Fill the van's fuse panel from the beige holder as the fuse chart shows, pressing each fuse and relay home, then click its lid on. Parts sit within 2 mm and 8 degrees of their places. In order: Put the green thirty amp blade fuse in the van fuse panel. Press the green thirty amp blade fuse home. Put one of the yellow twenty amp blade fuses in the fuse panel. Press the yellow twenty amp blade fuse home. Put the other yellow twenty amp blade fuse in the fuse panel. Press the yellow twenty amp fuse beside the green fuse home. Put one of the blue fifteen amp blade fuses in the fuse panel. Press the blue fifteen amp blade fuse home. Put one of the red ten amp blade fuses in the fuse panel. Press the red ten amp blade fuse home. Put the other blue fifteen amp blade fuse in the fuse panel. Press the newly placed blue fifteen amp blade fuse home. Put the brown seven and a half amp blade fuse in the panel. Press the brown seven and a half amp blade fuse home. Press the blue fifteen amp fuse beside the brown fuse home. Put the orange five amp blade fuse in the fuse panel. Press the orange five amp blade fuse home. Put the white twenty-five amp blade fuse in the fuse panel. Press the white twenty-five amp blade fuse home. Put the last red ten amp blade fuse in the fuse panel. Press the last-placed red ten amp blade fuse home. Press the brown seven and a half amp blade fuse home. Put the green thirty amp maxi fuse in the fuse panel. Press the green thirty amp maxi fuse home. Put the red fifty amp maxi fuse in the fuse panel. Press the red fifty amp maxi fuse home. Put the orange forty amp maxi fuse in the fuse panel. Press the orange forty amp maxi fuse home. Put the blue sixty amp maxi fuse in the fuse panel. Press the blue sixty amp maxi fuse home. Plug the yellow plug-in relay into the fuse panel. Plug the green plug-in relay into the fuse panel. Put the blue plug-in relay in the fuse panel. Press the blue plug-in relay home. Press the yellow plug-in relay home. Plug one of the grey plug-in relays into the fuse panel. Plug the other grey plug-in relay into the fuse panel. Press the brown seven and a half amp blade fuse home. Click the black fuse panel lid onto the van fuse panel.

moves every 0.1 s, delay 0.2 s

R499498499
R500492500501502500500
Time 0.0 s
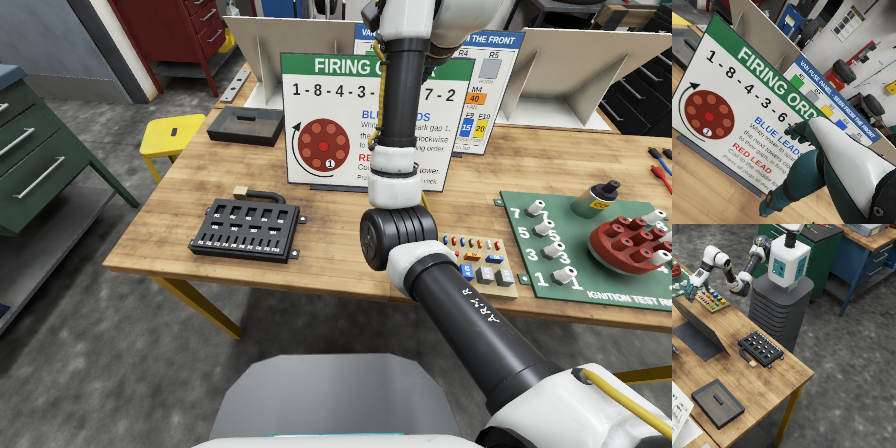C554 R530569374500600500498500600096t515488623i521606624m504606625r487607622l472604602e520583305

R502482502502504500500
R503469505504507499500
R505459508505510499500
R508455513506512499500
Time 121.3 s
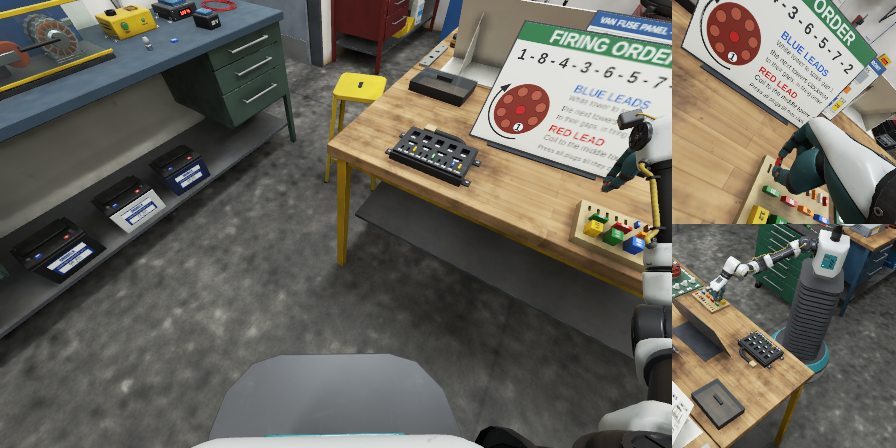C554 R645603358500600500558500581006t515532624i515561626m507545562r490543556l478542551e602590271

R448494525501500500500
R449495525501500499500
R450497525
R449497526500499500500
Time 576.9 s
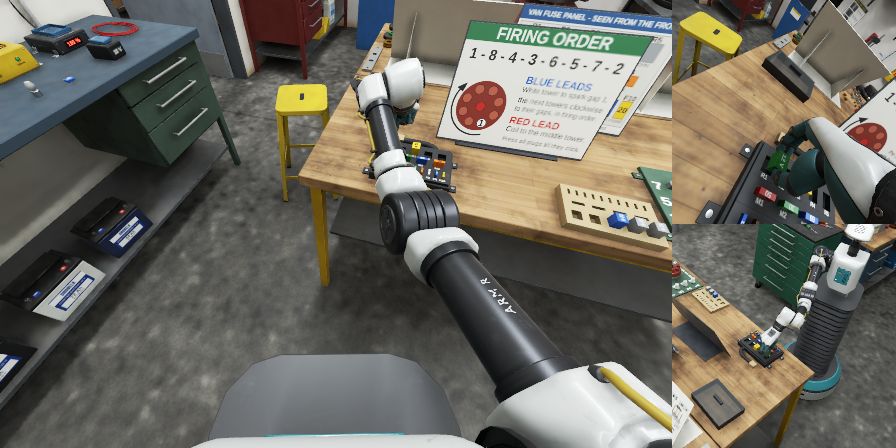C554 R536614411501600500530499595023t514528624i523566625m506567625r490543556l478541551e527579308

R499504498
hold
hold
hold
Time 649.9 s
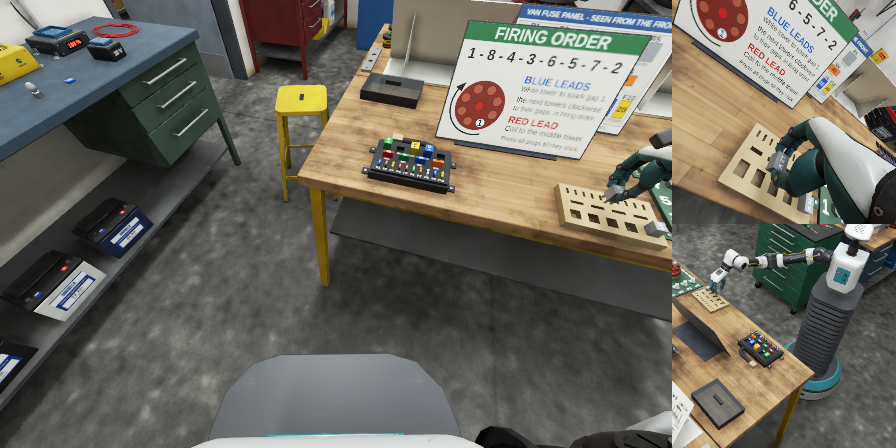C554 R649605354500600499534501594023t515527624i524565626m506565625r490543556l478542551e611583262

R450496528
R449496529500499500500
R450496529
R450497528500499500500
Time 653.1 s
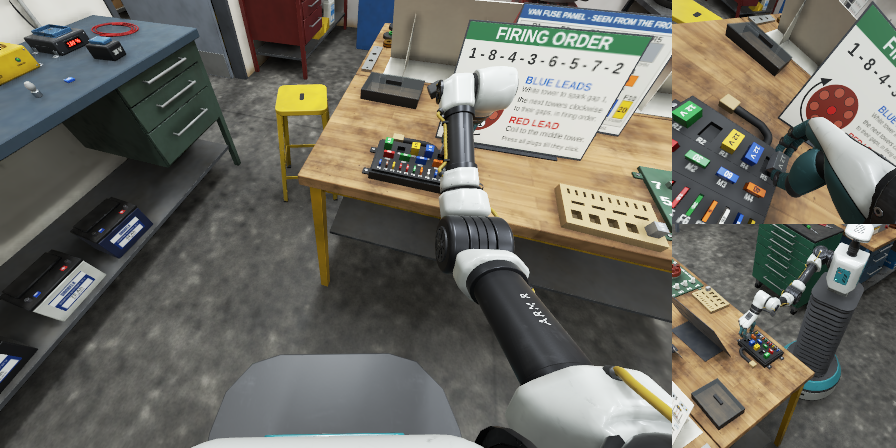C554 R573613400496600498529503596023t515527624i524565626m506565625r490543556l478542551e551590304

R499506498
hold
R499503499
hold
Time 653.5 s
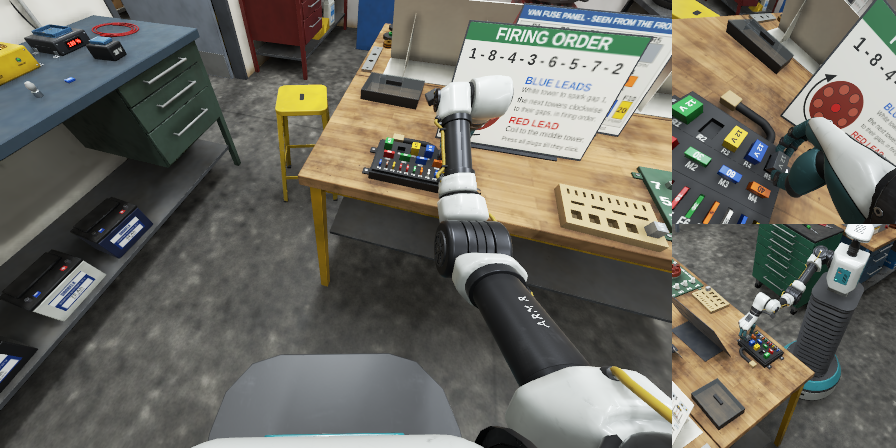C554 R573615400496600498529503596023t515526624i524565626m506565625r490543556l478542551e551591304

hold
hold
R498507498t502522493i498488497m500492497r500500501l501500501
R498511498t504533487i497483494m500487495
R498515498t504534486i497482494m499486495
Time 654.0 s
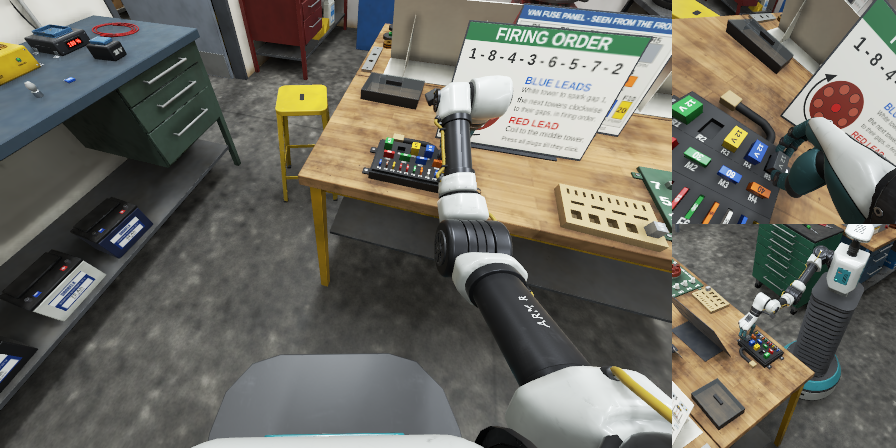C554 R573616401496600498529503596023t515526624i524564625m506565625r490543556l478542551e551591304

R498516498t504534486i498481493m499485494r500501499
R498518498l500500499
R499520498
hold
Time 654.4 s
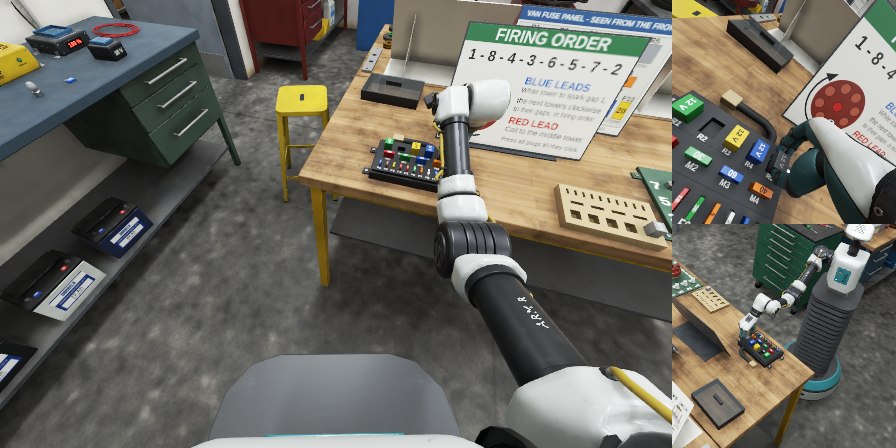C554 R573617402496600499529502596021t515528624i523564626m506565624r490543557l478542552e551592305

R499519498
hold
hold
R498511499
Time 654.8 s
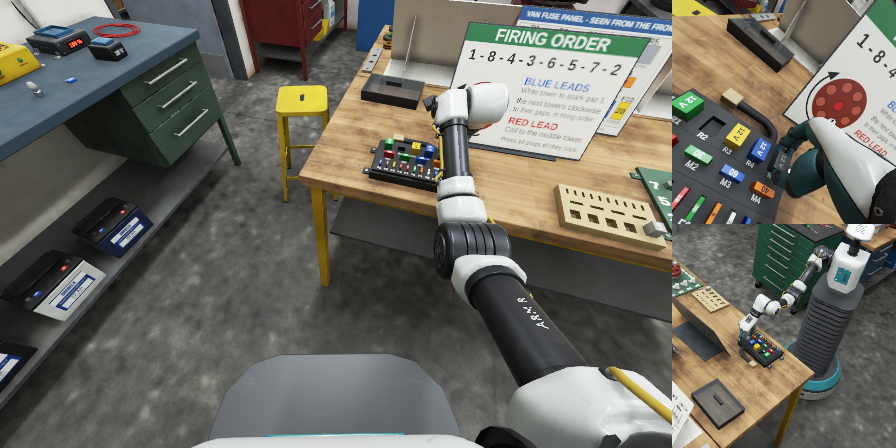C554 R574618402496600499530502596022t515527624i524563625m506564624r490543556l478542551e551592305

R499507499
R499502499
R499498499
R499496499
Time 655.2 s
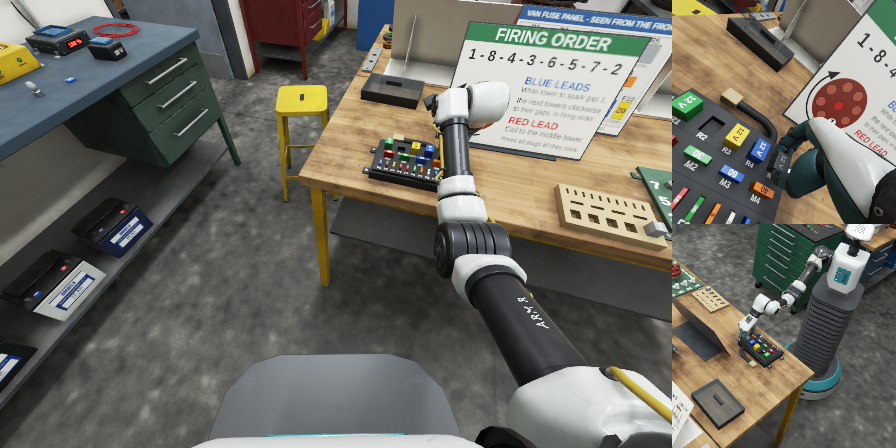C554 R573618401496600499530502596022t515527624i524564625m506564624r490543556l478542551e551592304

R499495499
hold
hold
R499497499t501518495i499491497m500492497
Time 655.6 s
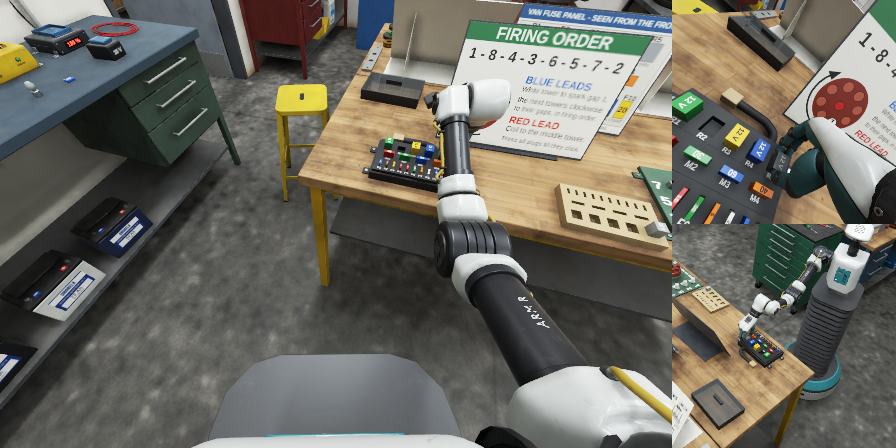C554 R573618400496600497529504595022t515527624i524563625m506564624r490543556l478542551e551591304

R499498499t500499500i500499500m500499500
Rt500498500i500502500m500502500
Rt500497500i500504500m500504500
Rt500496500i500507500m500507500r500499502l500499501
Rr500500504l501497503
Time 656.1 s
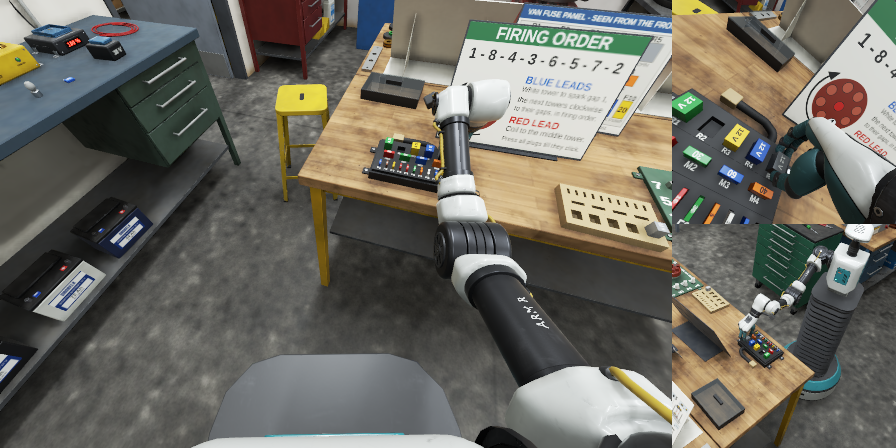C554 R573617400496600498529503596026t515524624i524565626m506565625r490543556l478542551e551591304

Rt500499500r500499504l501498505
Rr500497504
Rt500501500r500497504l500500502
R499492498r500499504l500500503
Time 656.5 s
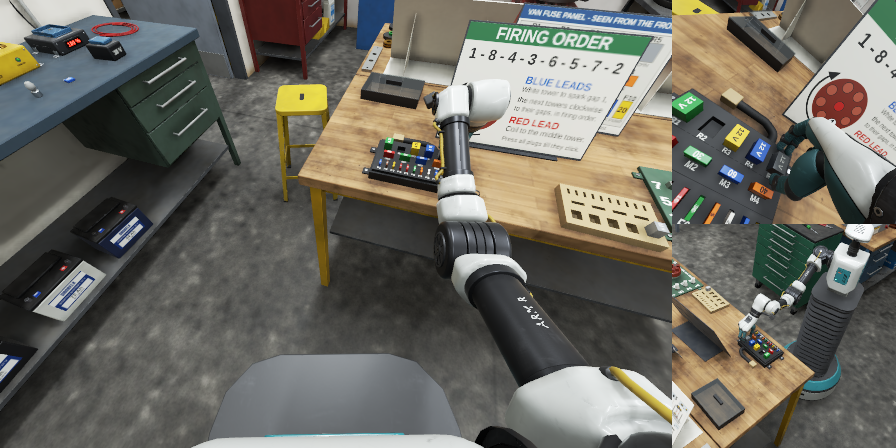C554 R573617400496600498529503596036t515521624i524571626m506572625r490542560l479539554e551591304

R499481498r500501503
R504471496t500499500i500502500m500502500r500500502l500500503
R513466491r500500502
R526471484
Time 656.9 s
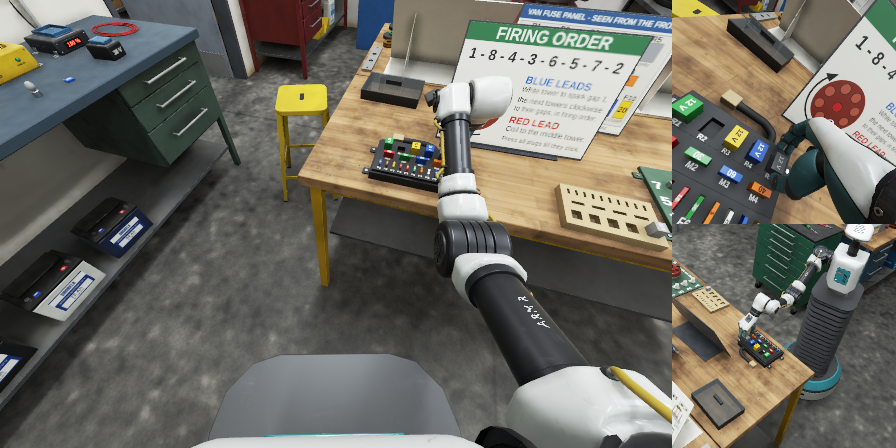C554 R573613400496600498529503596035t515522624i524572626m506572625r490541564l478539558e551590305

R538482476t500499500
R546493471
R549497469
R548497470500501500500
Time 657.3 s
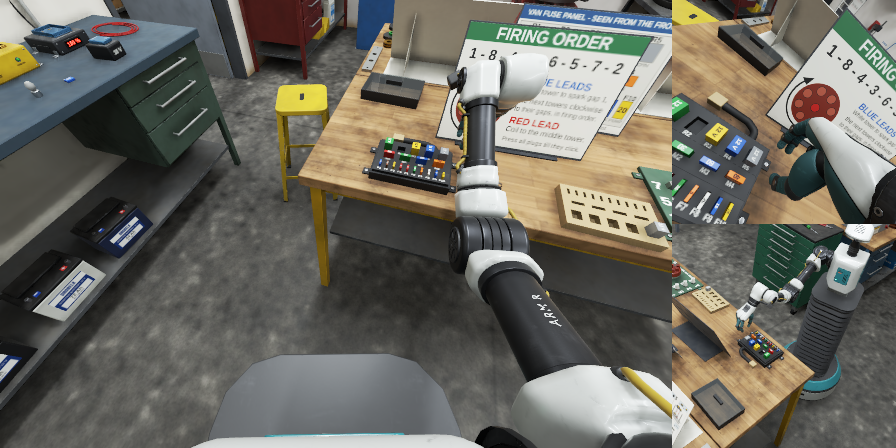C554 R585604393496600498529503596038t515521624i524574626m506574625r490540566l478539559e562591301

R548498470
R547498470500501499500
R548498470501501499500
R548499470501501499500
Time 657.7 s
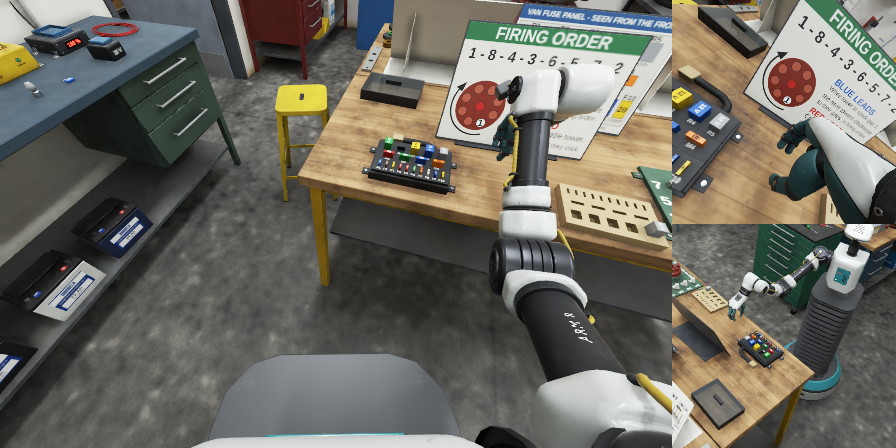C554 R605604382496600498530503595038t515520624i524574626m506574625r490540566l478539559e578594292

R549499470
R549499470500501499500
R548498470
R547499470500501499500
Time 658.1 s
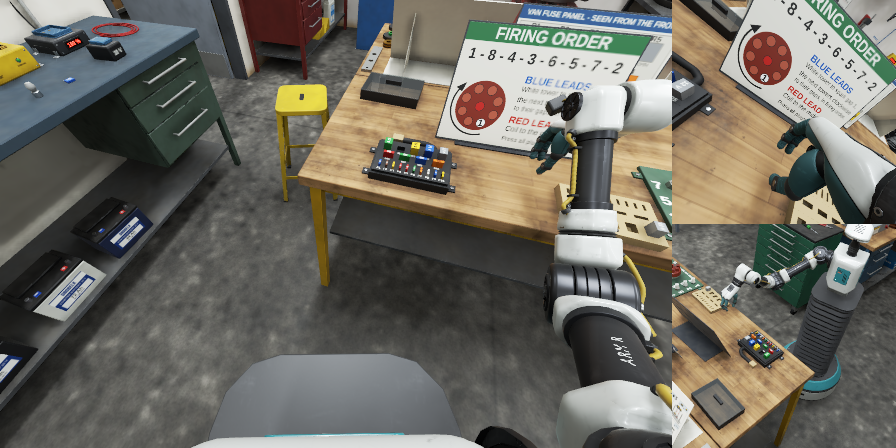C554 R625604370498600499531502595038t515520624i524574626m506574625r490540566l478539559e595592280

R548498470501501499500
R547499470501501499500
R548498470
R548499469500501499500
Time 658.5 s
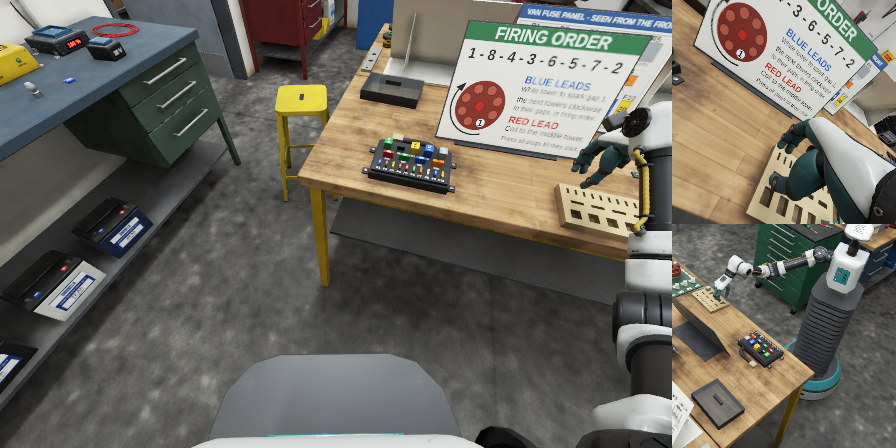C554 R644605359499600499533501595038t515520624i524574626m506574625r490540566l478539559e608585267

R547499470
R545500471
R542501473
R536502476501501499500
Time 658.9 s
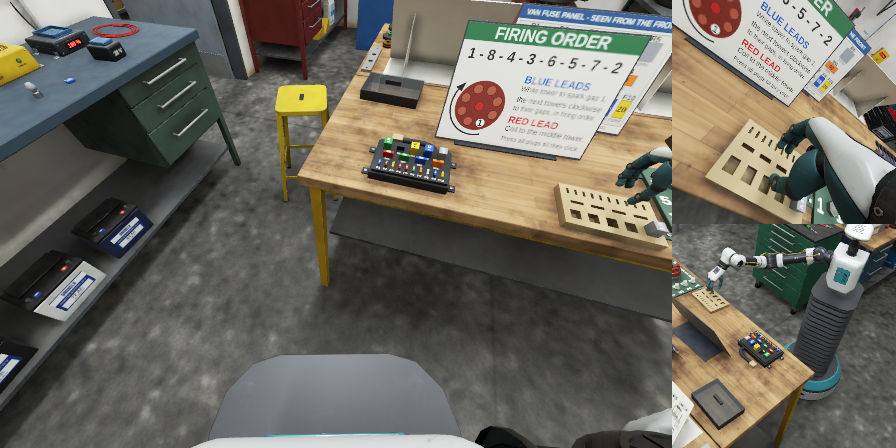C554 R664605347499600499533501594038t515520624i524574626m506574625r490540566l478539559e615577259

R530502481
R522504484
R512506490
R505505494
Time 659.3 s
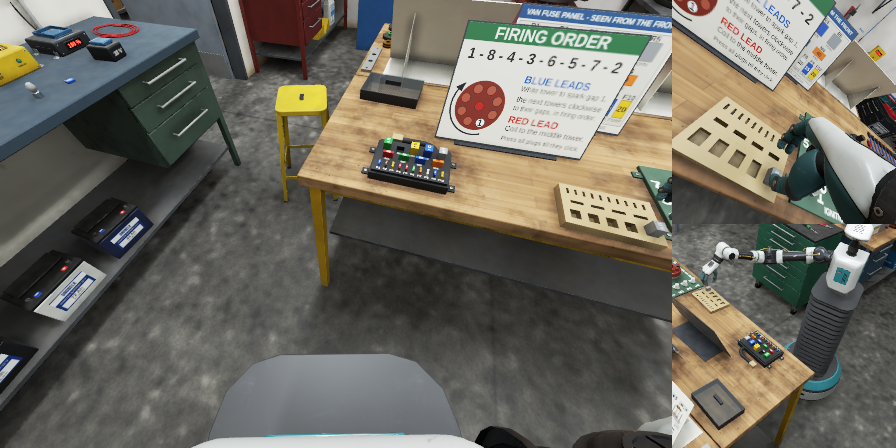C554 R678606340500600500534500594038t515520624i524574626m506574625r490540566l478539559e616573259

R501501497
R499499497
hold
hold
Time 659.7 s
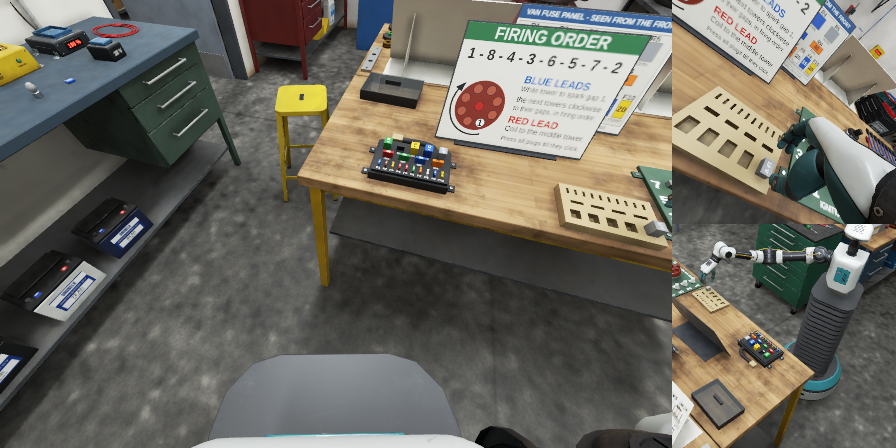C554 R682609337500600500534500594038t515520624i524574626m506574625r490540566l478539559e616573261

hold
hold
R497497498
hold
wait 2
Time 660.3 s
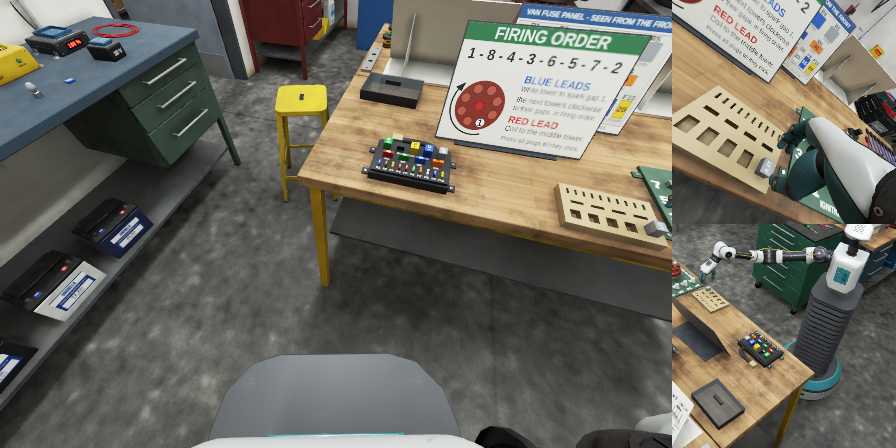C554 R682609337500600500534500594038t515520624i524574626m506574625r490540566l478539559e616573260

R497505497
R497512497
R497517497
R497517498
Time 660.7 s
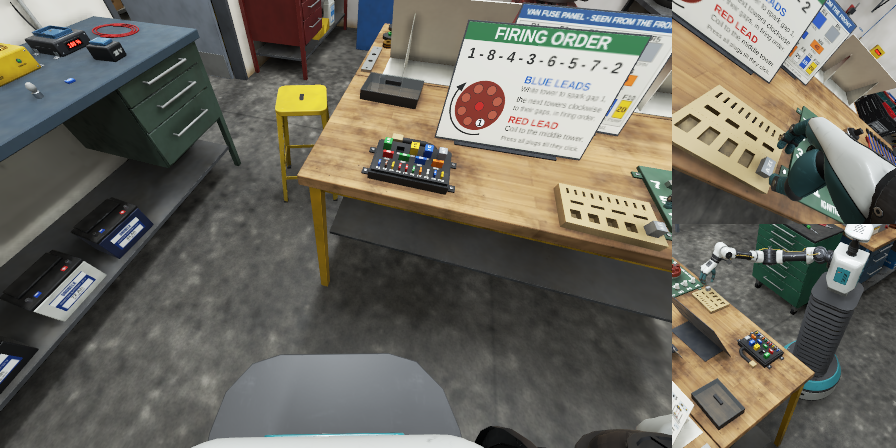C554 R681611337500600500534500594038t515520624i524574626m506574625r490540566l478539559e616573259

R498515498500500500500
R498512498
R497508499
R497506498
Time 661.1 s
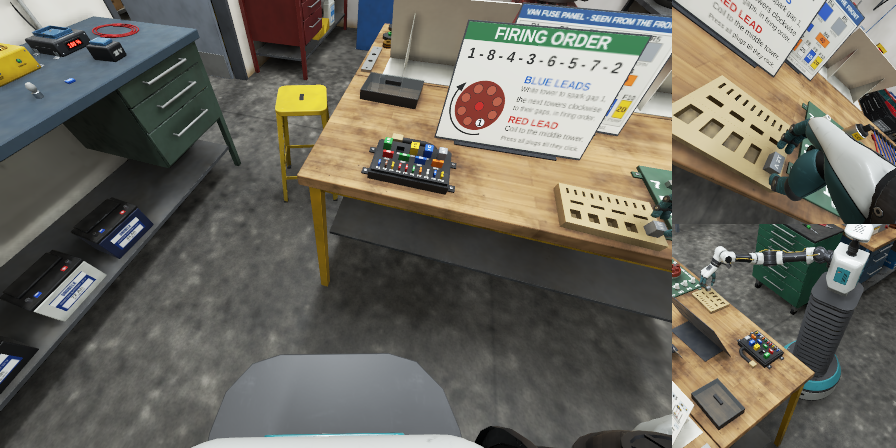C554 R681618337500600500534500594038t515520624i524574626m506574625r490540566l478539559e615576259

hold
hold
R498498498
Rt500505500i500494500m500496500
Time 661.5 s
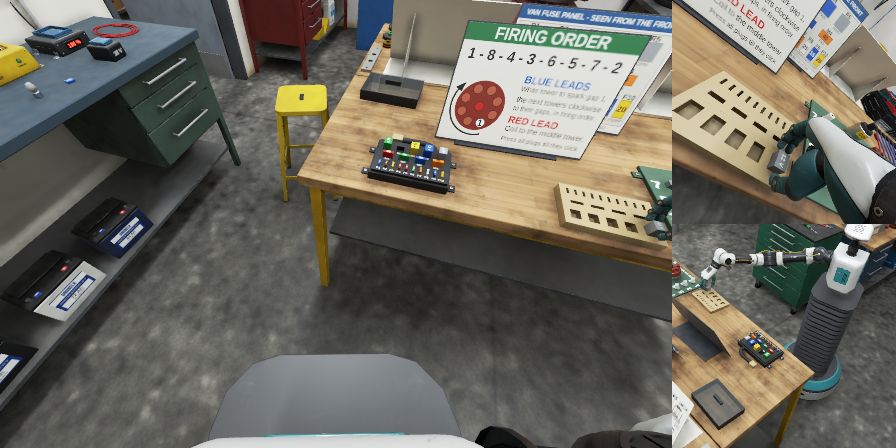C554 R681620337500600500534500594038t515520624i524574626m506574625r490540566l478539559e615577259

hold
Rt500505500i500494500m500496500
Rt500504500i500494500m500496500
Rt500504500i500499500m500496500
Rt500504500m500496500
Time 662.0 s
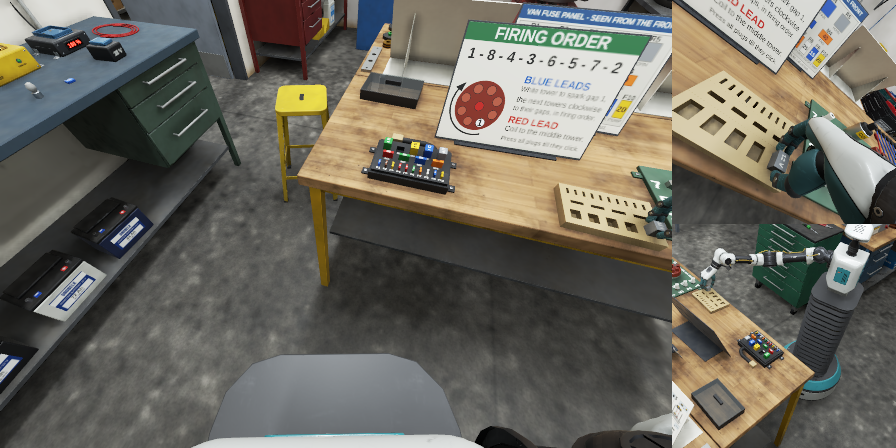C554 R681620337500600500534500594027t515526624i524567626m506569625r490540566l478539559e615577259

Rt500501500i499496499m499500500
Rt500505498i499493498m500498499r500500499
Rt500510497i499491498m500496498r500500497l501500497
Rt501513497i499491498m500494498
Rt501512497r500500497
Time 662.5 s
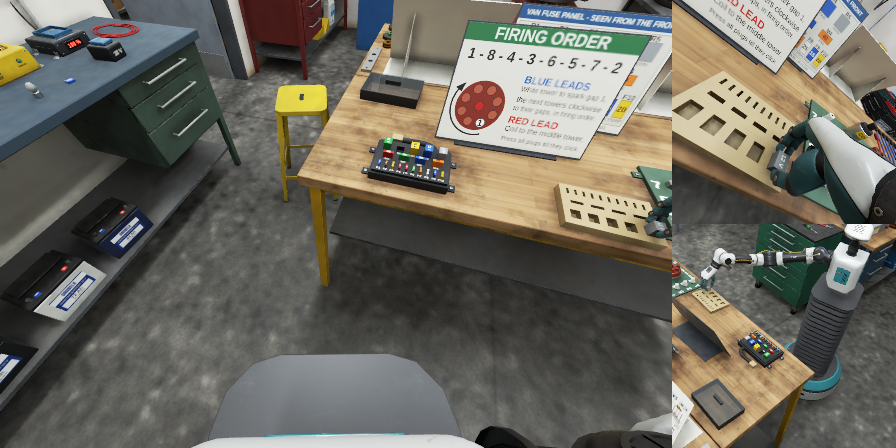C554 R681620337500600500534500594025t515527624i524566625m506567625r490540566l478539559e615577259

Rr500500497l501501498
Rl501501498
Rr500500497l500500498
Rr500500497l500500498
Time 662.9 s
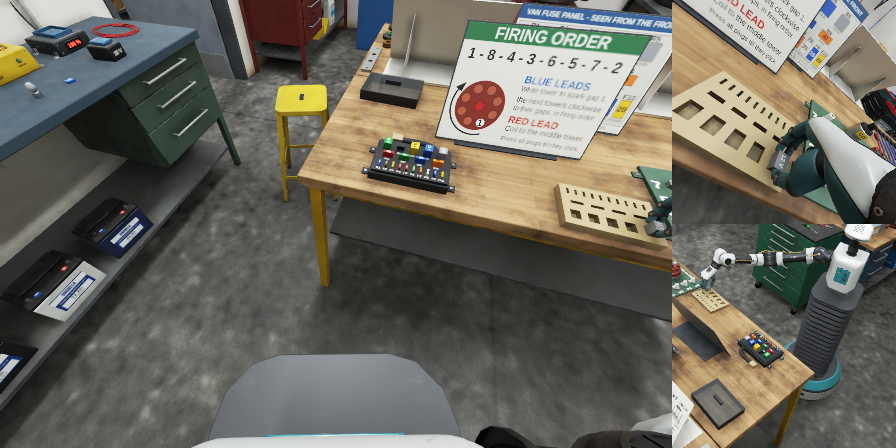C554 R681620337500600500534500594023t515528624i524566626m506567625r490540562l479540556e615577259

R498497498
R498494498r500501497l500501498
R498491498
R498488498
R497488498r499501499l500501499
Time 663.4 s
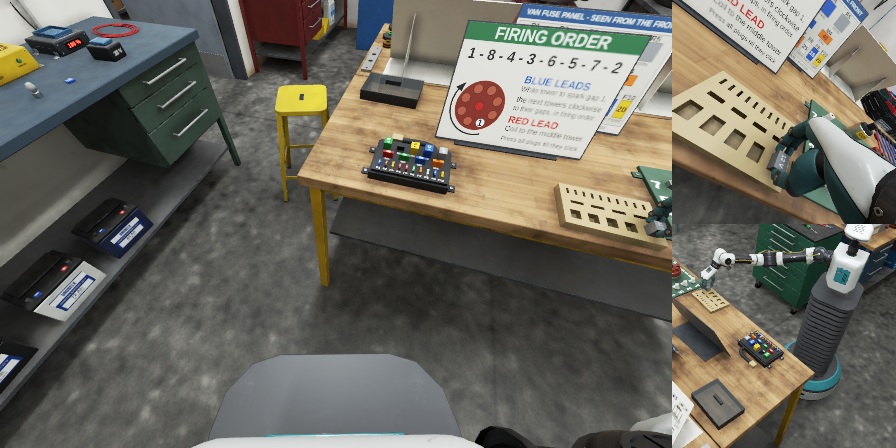C554 R681620337500600500534500594023t515528624i524566626m506566625r490541558l479541552e615576259

R497487498
R497486498
R498481498r500502499
R496478499
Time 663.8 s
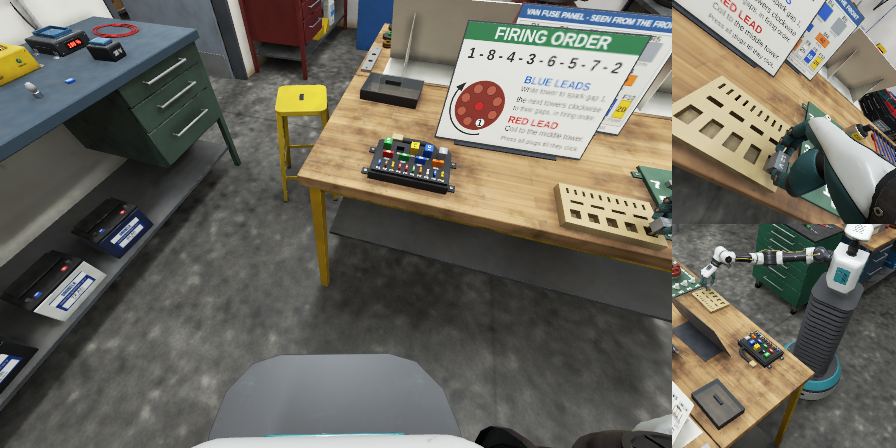C554 R681616337500600500534500594023t515527624i524565626m506566625r490542556l478542551e616575259

R485477505
R471481512
R458486519
R452490523
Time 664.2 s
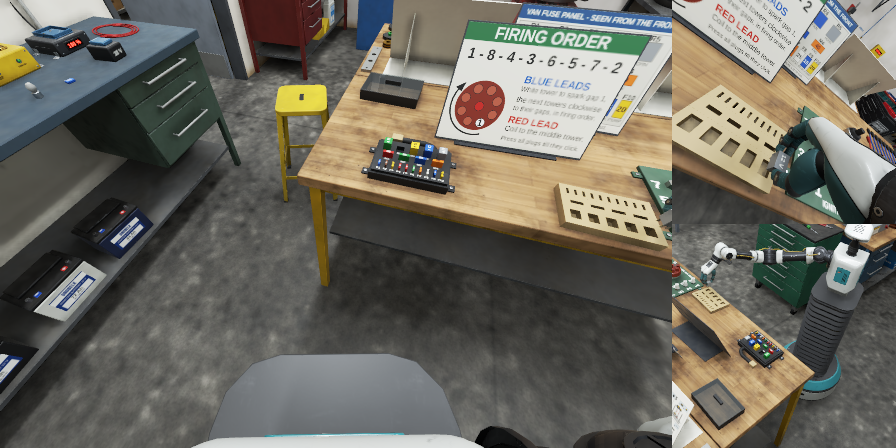C554 R678608339500600500534500594023t515527624i524565626m506566625r490543556l478542551e617573257

R449492525
R448493526
R448494526500499500500
R447494527
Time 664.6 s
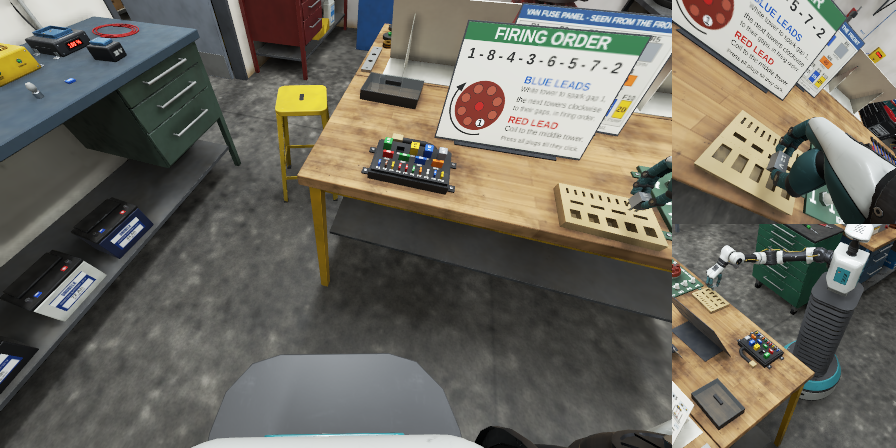C554 R659605348500600500534500594023t515527624i524565626m506566625r490543556l478542551e615579257

R447495527
R447494527500499501500
R448495526
R448494526500499500500
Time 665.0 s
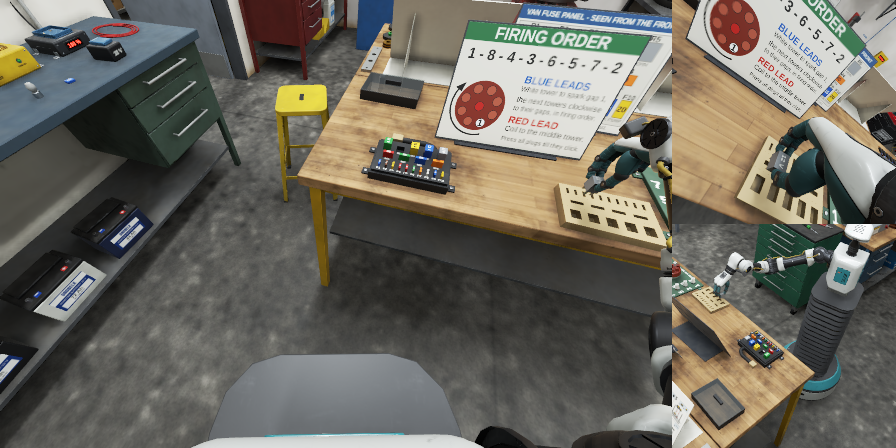C554 R639603359500600500534500594023t515527624i524565626m506566625r490543556l478542551e604589269

R447495526
R447495526500499500500
R448495526
R448495526500499500500
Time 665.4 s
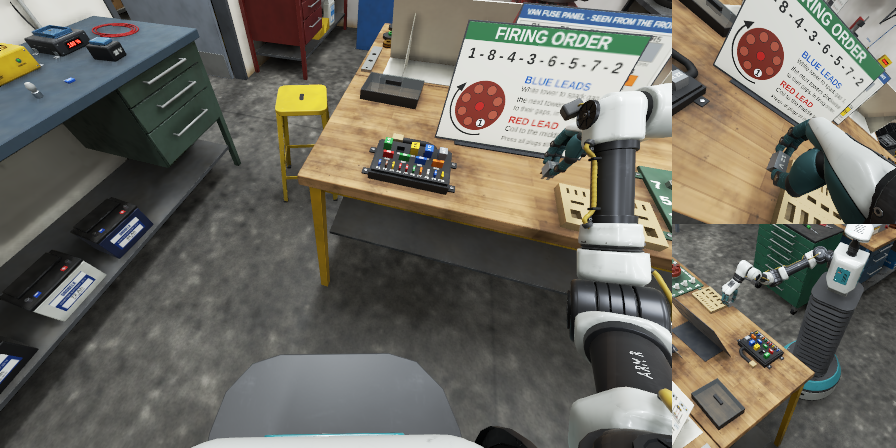C554 R618602370500600500533500595023t515527624i524565626m506566625r490543556l478542551e588596284

R448495526
R448496526500499500500
R448496526
R447496526
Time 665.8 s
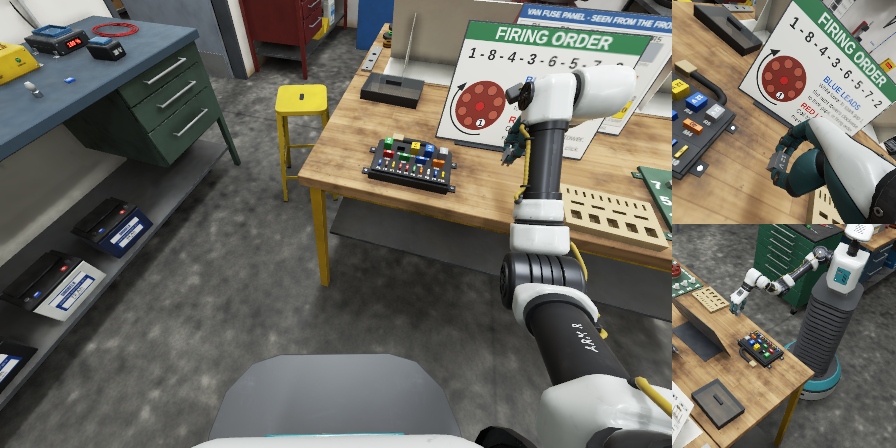C554 R598601381500600500531500595023t515527624i524565626m506566625r490543556l478542551e569596295

R448497525
R448498526500499500500
R448499526
R449499526
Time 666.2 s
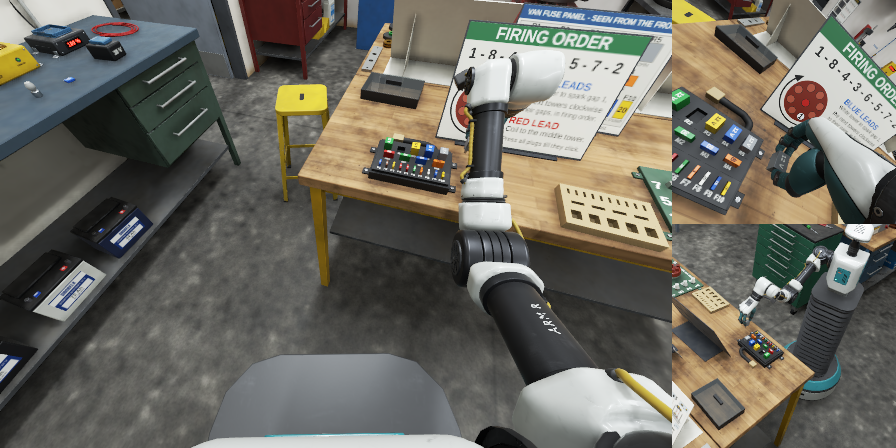C554 R577600391500600500531501595023t515527624i524565626m506566625r490543556l478542551e551592303

R451501524
R456503521
R463506517
R471507513t503512497
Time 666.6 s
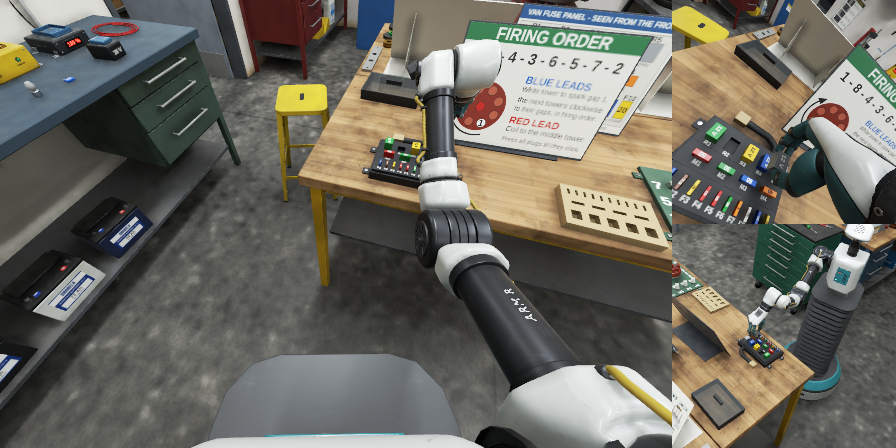C554 R557601402500600499530501595023t515527624i524565626m506566625r490543556l478542551e538584308

R480508509
R488509505
R495506501
hold
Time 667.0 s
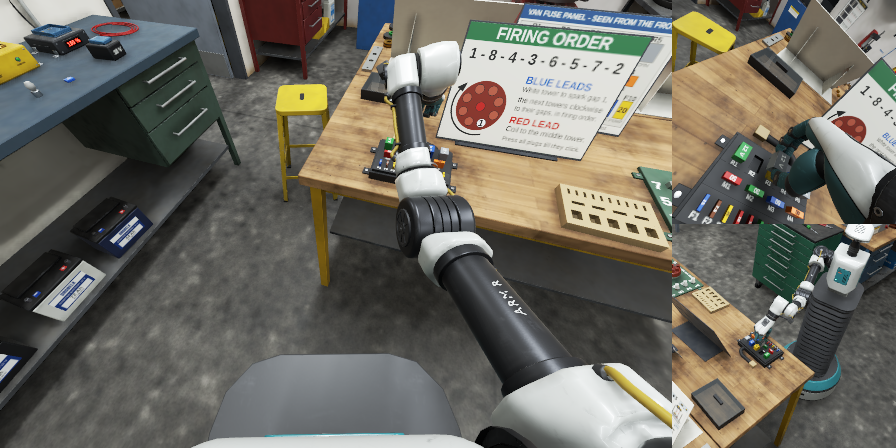C554 R547605407500600499530501595023t516527624i524566626m506566625r490543556l478542551e533581309

hold
hold
hold
R499498499
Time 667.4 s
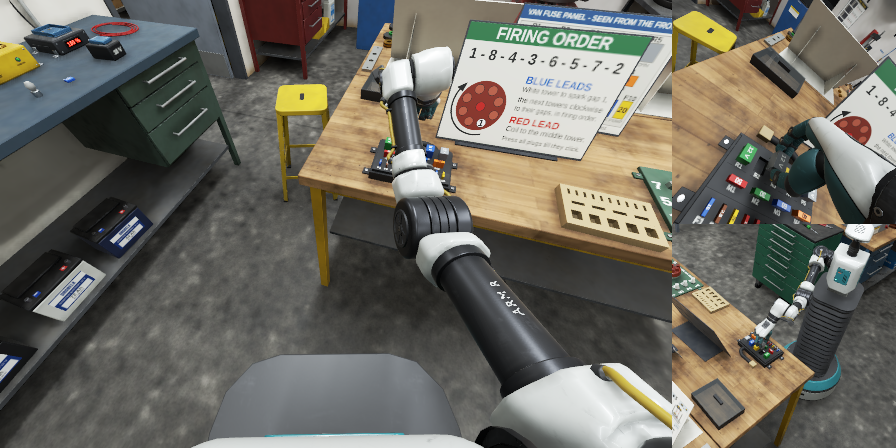C554 R546606408500600500530501595023t516527624i524566626m506566625r490543556l478542551e533582308

R500498500t500512497m500496499
hold
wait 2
R497504500499500500500
R495511501497500501500
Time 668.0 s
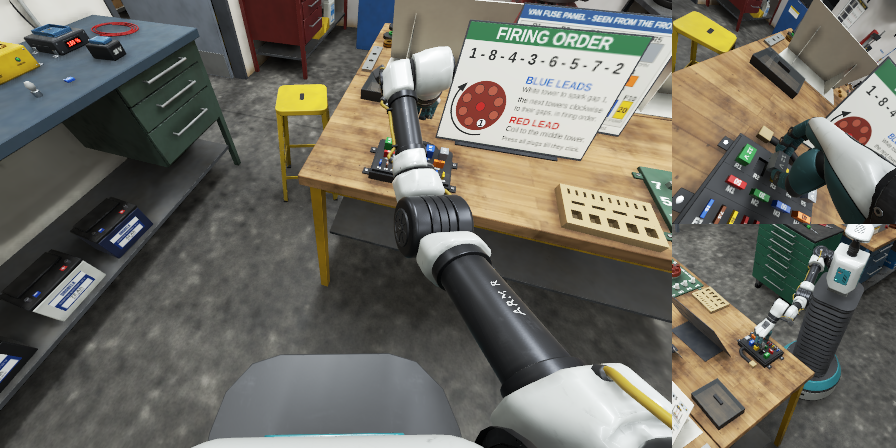C554 R547606408499600500530500595023t515527624i524565626m506566625r490543556l478542551e533581309

R495516501
R497515500499500501500
R498514499
R499511499
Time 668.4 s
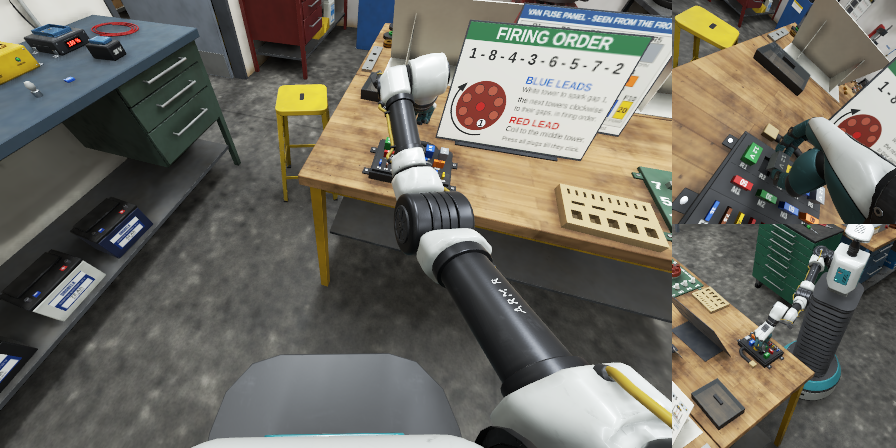C554 R545612409498600497530504595023t515527624i524565626m506566625r490543556l478542551e533580309

R499509499
R499505499
R499505498
hold
